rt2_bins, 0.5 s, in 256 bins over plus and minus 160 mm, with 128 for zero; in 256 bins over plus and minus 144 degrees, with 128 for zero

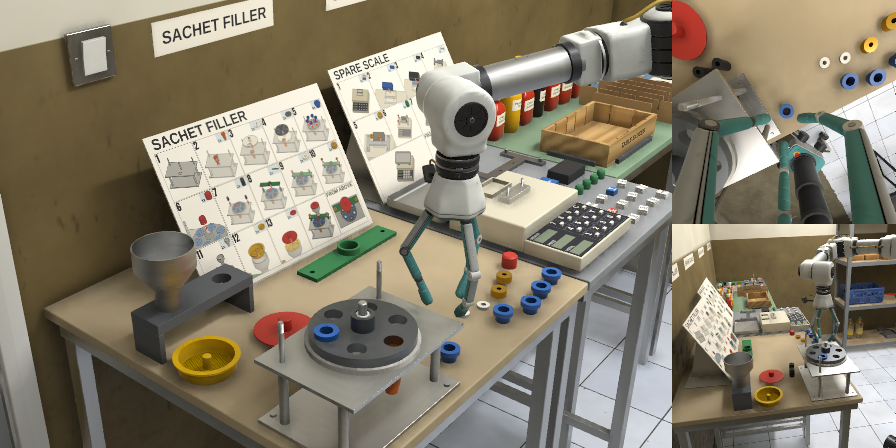R 405 -397 110, 0 0 -100, -100 -1 0, 47, tips 0 -30 199, 26 15 200, -26 15 199. Base. Camera 372 715 776, 16 -88 -44, -98 -17 -1

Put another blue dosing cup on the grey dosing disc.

0 127 127 88 128 128 128 186 128 128 128 128 128 128 128 128 128 128 128 128
